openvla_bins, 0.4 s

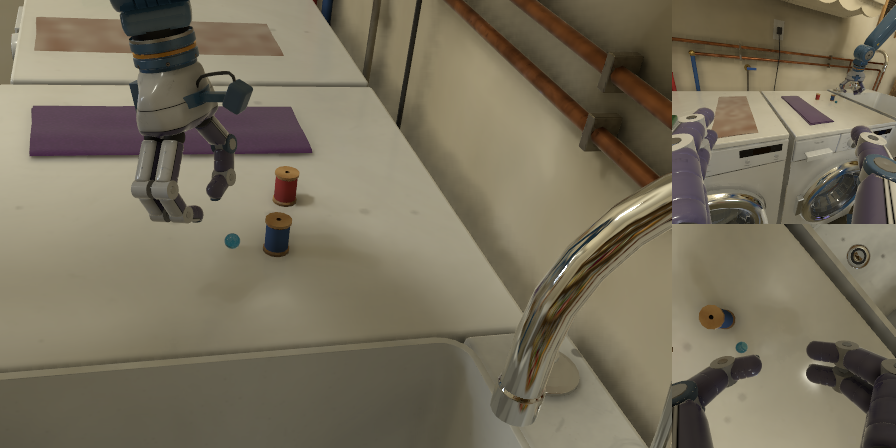R -133 -14 807, 15 90 40, -41 43 -81, 38, tips 0 -28 130, 12 27 130, -12 27 130. L -733 -438 1123, 98 22 -1, -12 49 -87, 126, tips 0 75 145, 12 -74 147, -12 -74 147. Camera 1371, 12 -83 -54

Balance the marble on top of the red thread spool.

130 135 142 126 79 94 76 128 128 128 128 128 128 128 128 128 128 128 128 128 128 128 255 128 128 128 128 128 128 128 128 128
